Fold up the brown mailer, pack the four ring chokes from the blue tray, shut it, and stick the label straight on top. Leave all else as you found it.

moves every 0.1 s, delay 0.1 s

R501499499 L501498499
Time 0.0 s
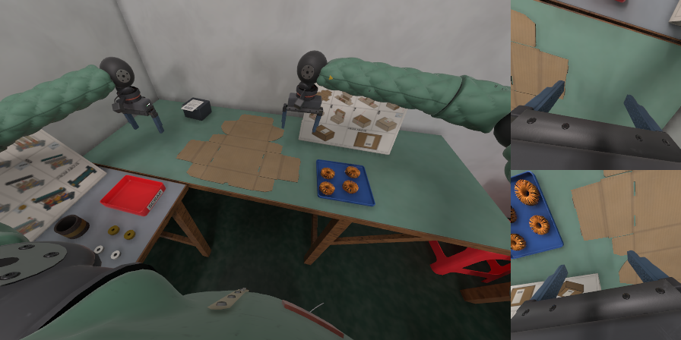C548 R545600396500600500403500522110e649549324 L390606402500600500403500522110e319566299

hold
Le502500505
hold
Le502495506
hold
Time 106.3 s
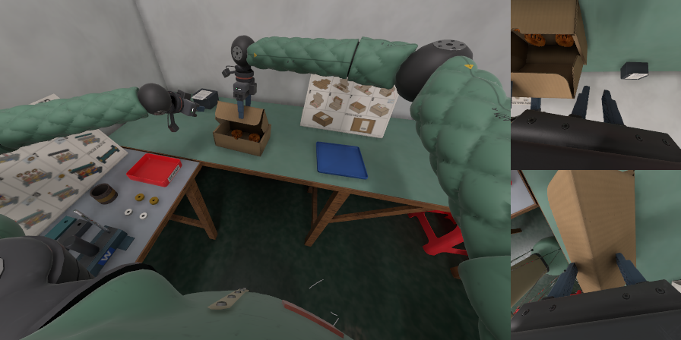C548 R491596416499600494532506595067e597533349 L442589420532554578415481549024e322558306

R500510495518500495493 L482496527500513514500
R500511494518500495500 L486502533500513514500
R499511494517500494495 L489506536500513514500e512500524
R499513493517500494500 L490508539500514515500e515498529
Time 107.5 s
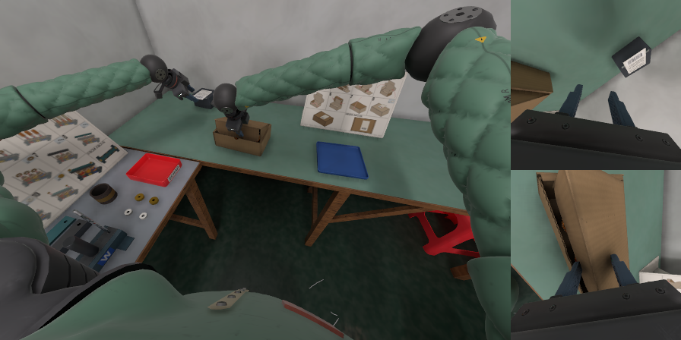C548 R489610410517585550527447580053e595521347 L429594456534572560464451579048e332556323

hold
hold
hold
R501500498495500501500 L499500507500503503500
R500501497491500502500 L496502517500506507500
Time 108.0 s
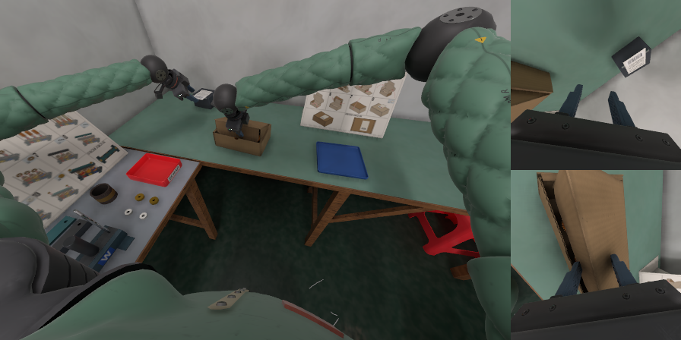C548 R489610410517585551527447580053e595521348 L429594456534572561463451579048e332556323

R500501497489500503500 L494506528500509510500
R500501497489500504503 L492508535500512513500
R500503494486500505500 L491508539500513514500
R499507492483500506507 L490508540500514515500e531501536
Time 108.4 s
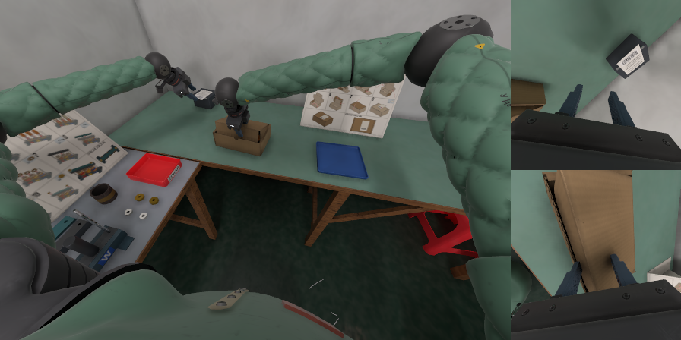C548 R489610409513591539529459586055e597525348 L426597467531576556480447583048e338556331

R498508491482500506500 L489508540500514515500e533500536
R498507491482500506508 L489507539500513514500e535502536
R498507492484500505500 L489508538500513514500e537504535
R499507494487500505500 L489507537501513514500e539503536
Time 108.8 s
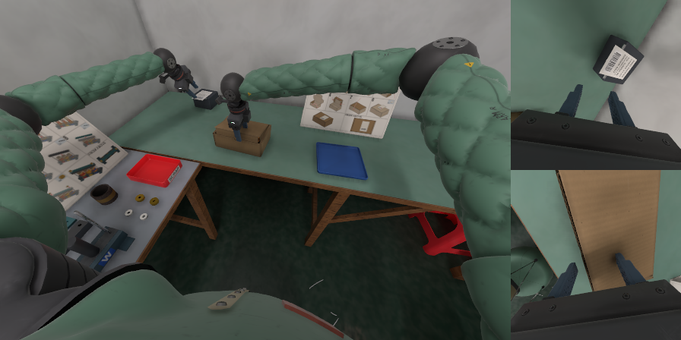C548 R488614406507598518531480593070e599533349 L422602482526582551506446584048e349557343

R500506496491500504500 L492504531501510512500
R501507497494500502500 L495502521501507509500
R501504498496500501500 L497499510
R500500499
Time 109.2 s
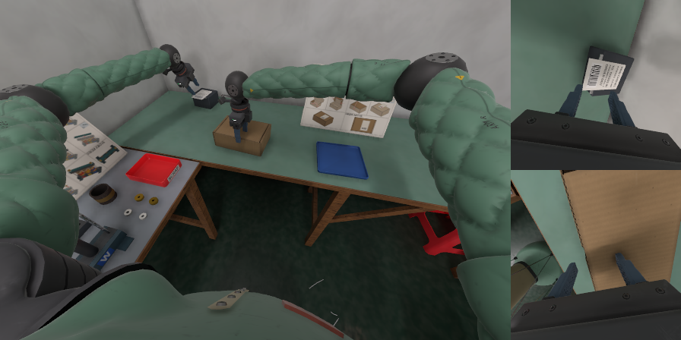C548 R487617404500600501532499595070e599539349 L418605497519586547531450581048e360555353

R501490499500500500503
R505480500500500501503 L501498499
R519474506501500505500
R534474512503500509460e534500489
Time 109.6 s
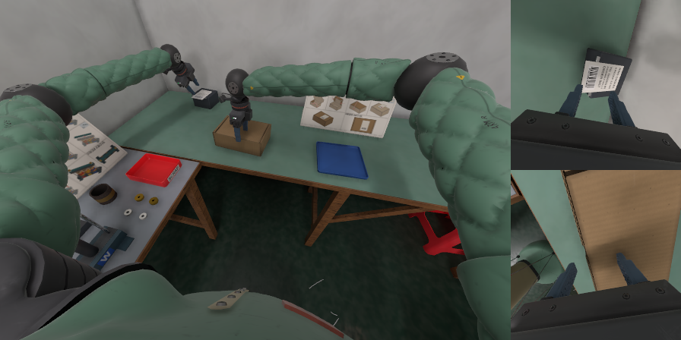C548 R488614405500600500532500595073e600538349 L418605498519586547532449580048e361555353

R545480516504500511460
R547485516504500512460
R549489517504500512467
R547489517504500512500
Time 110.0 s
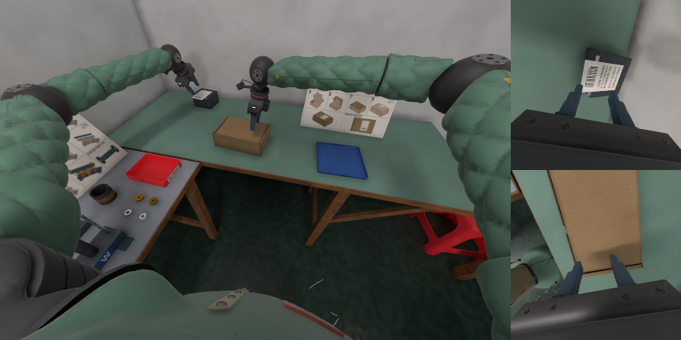C548 R503606411486599505532500595039e619538341 L418605498518586547532449580048e360556353

R536491512503500510500
R526494508502500507500
R513496504
R504498501501500501500
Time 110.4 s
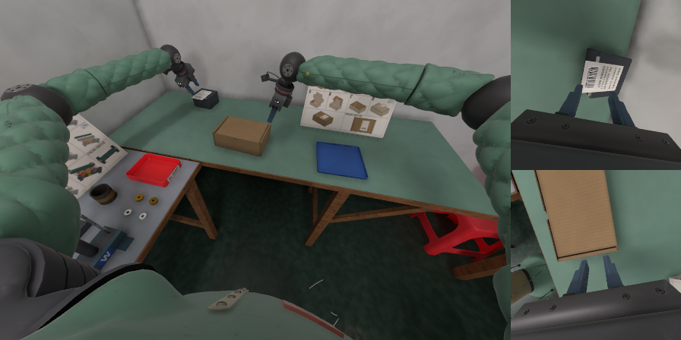C548 R518603416472596509532500595027e634544333 L417605498519586547532449580048e360556353

hold
hold
hold
hold
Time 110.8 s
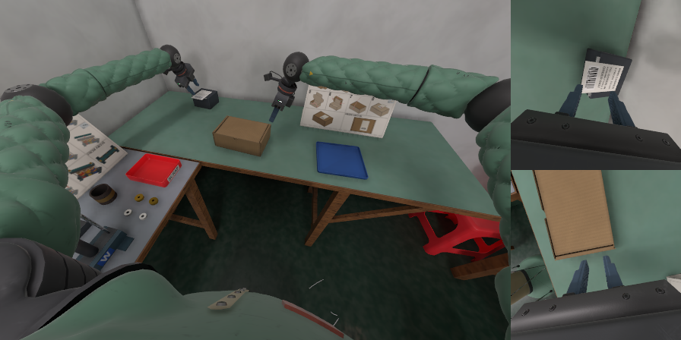C548 R520603417471595510532500595027e636544333 L417606498519586547531449580048e360556353

hold
L501497499
hold
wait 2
L499506500
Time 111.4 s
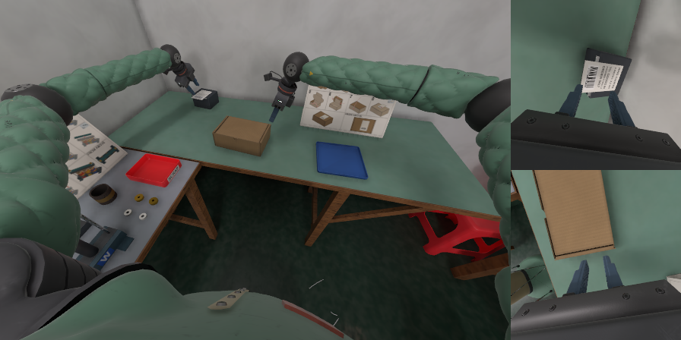C548 R520603417471595510532500595027e636544333 L417605499519586547531449580048e360556353

L498515502
L499523504499501501500
L501526507
L502522508
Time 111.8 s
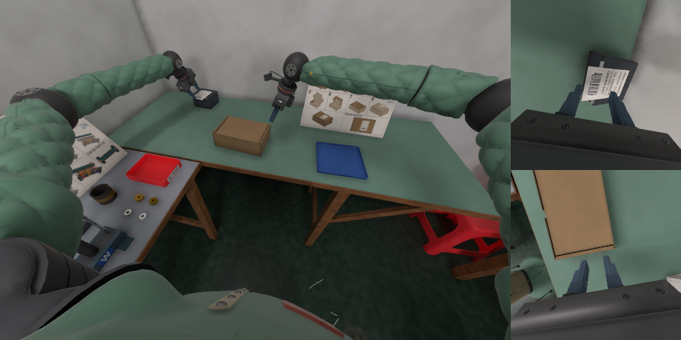C548 R520603417471595510532500595027e636544333 L417613500518587546533450580048e362558354

L502516506
L503504505
L503496504e517501511
R501498498 L502488503
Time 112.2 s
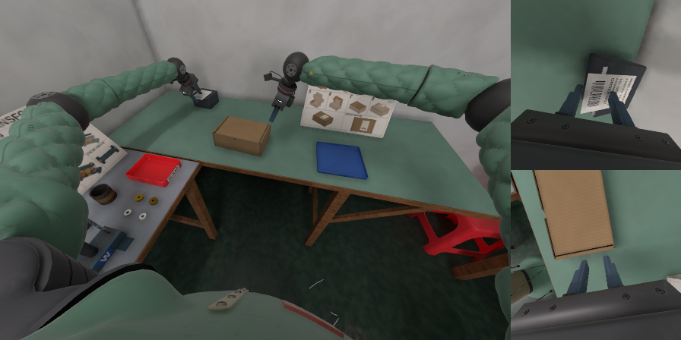C548 R520603417471595510532500595027e636544332 L417619503518587546533450581048e366562357

L501484501
L502484500
L502488500
L502492500
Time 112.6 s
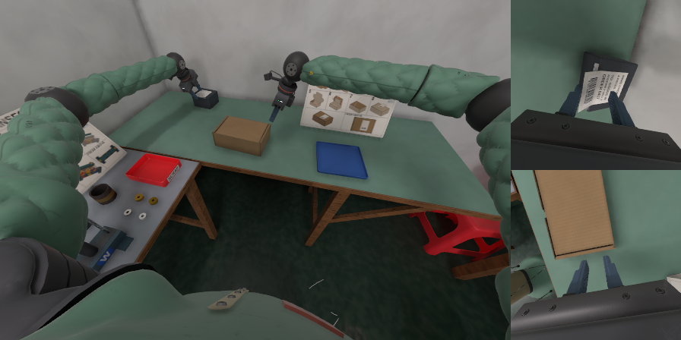C548 R520602417471595510532500595027e636544332 L418614505518587546533450581048e367559358

hold
hold
L500497499500500500460
L500497499500500500460
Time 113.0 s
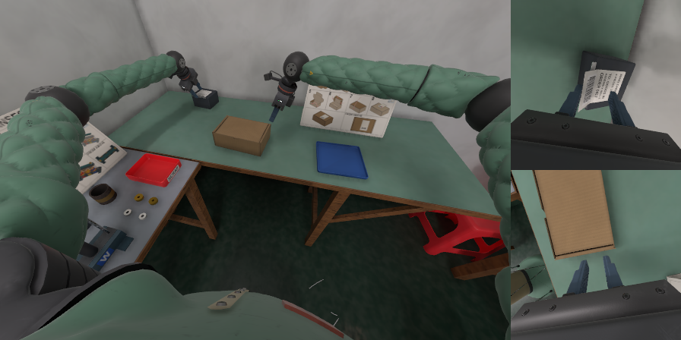C548 R520602417471595510532500595027e636544332 L418613505518587546533450581048e367559358

L501497498501500500460
L501498498501500500465
hold
hold
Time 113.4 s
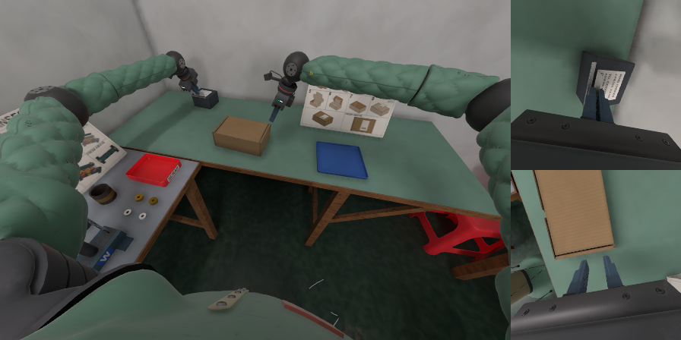C548 R520602417471595510532500595027e636544332 L418613505518587547533450580003e367559358

L502492502500500500500
L503483503
L504472506
L505465510
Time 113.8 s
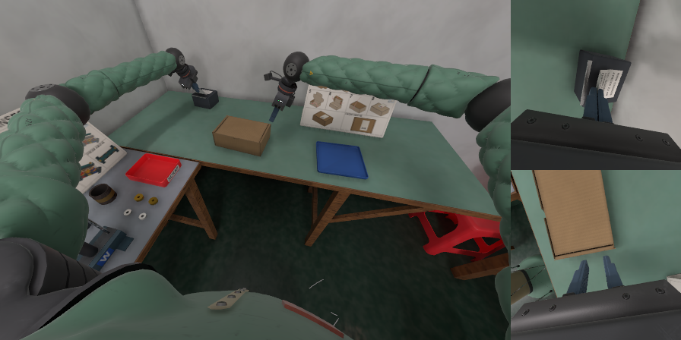C548 R520603417471595510532500595027e636544332 L418609506518587546532451581000e368558358

Re494504504 L507462513e530489519
L507461514e532486519
L506464511
L505468508
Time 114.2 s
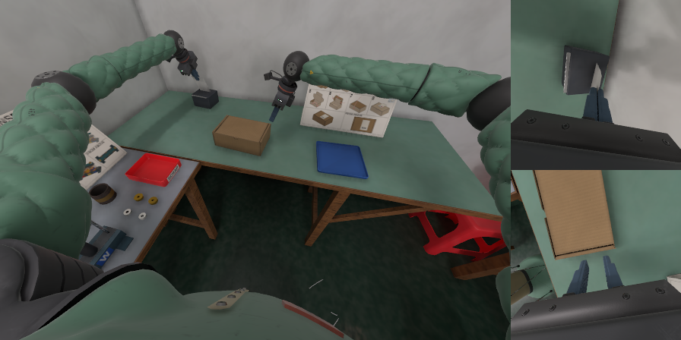C548 R520602417471595510532500595027e635544332 L420594512519587546532450580000e374552363

L503478504
hold
hold
L501498498
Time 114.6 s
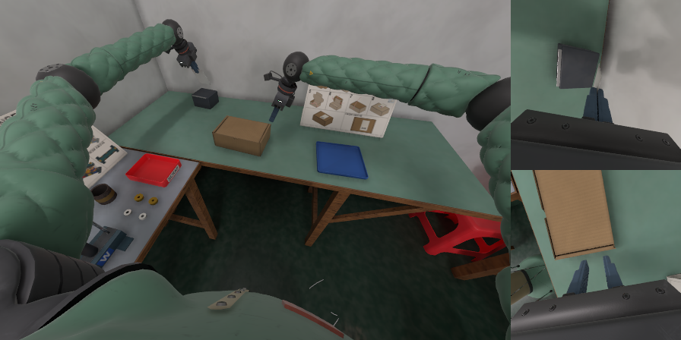C548 R520602417471595510532500595027e635543332 L421587514518587546532450581000e378548365

hold
L504496494501500500500
L510495486
L518494475502499499500
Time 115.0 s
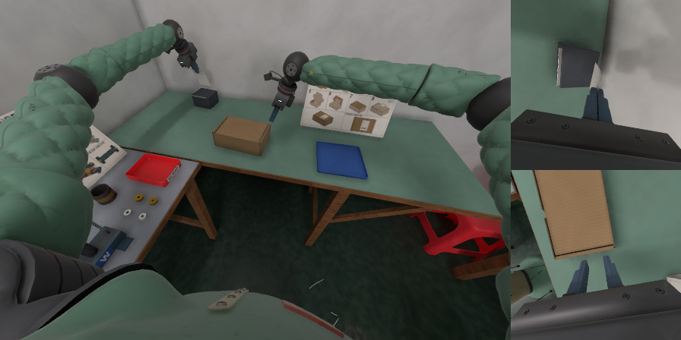C548 R520603417471595510532500595027e635543332 L422587513519587547532450580000e377548364

L527496463503499499500
L531498456504500499500e477503485
L534499454503500499500
L535499453503500498500
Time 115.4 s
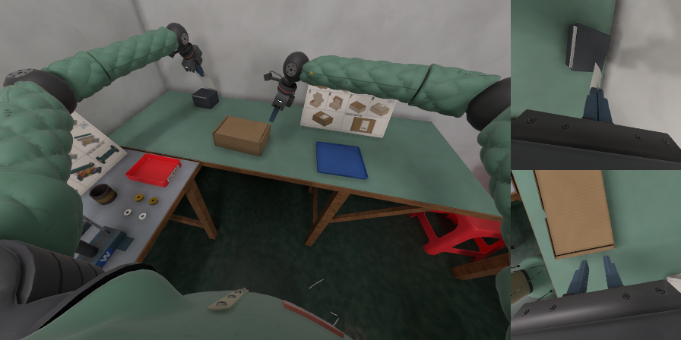C548 R520603417471595510532500595027e636544332 L433587498519584551531446578000e366549357

L536501453503500498500
L534500454503500498500
L534499455503500499500e492501493
L534500454503500499500
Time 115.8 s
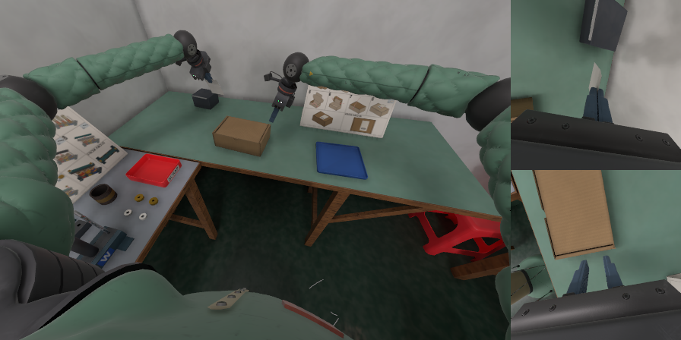C548 R520603417471595510532500595027e635544333 L447587479521581555529441576000e356549350

L535499453503500499500
L535499454502500498500
L535499453503500498500
L534500454503500499500e502502502
